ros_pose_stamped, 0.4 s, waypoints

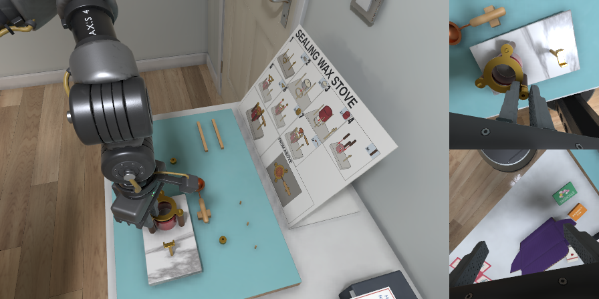R 450 -125 363, 0 0 -100, 36 93 0, 110. L 413 294 114, 0 0 -100, -37 -93 0, 15. Base. Camera 512 15 663, 9 62 -78, 100 -9 4
right_pose: {position: {x: 0.4503, y: -0.1246, z: 0.3625}, orientation: {x: 0.185, y: 0.983, z: -0.001, w: 0.003}}
right_gripper: {position: 0.1100}
left_pose: {position: {x: 0.4133, y: 0.2937, z: 0.1136}, orientation: {x: -0.982, y: 0.191, z: 0.001, w: 0.001}}
left_gripper: {position: 0.0150}
base: {forward: 0.0000, left: 0.0000, turn_left: 0.000}

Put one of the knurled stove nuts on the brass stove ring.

right_pose: {position: {x: 0.4505, y: -0.1248, z: 0.3624}, orientation: {x: 0.185, y: 0.983, z: -0.001, w: 0.002}}
left_pose: {position: {x: 0.4096, y: 0.2903, z: 0.1123}, orientation: {x: -0.790, y: 0.613, z: 0.000, w: -0.002}}
left_gripper: {position: 0.0087}
base: {forward: -0.0001, left: 0.0000, turn_left: 0.000}
